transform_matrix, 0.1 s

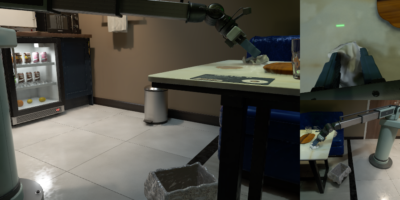R 1132 -335 760, 61 -43 -66, -58 -82 0, 37. Camera 555 -1186 797, 19 96 -22, 98 -20 0
matrix: 0.542 -0.578 0.610 1.132 -0.384 -0.816 -0.432 -0.335 0.747 0.000 -0.665 0.760; gripper: 0.037

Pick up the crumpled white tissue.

matrix: 0.543 -0.578 0.609 1.132 -0.384 -0.816 -0.431 -0.335 0.747 0.000 -0.665 0.749
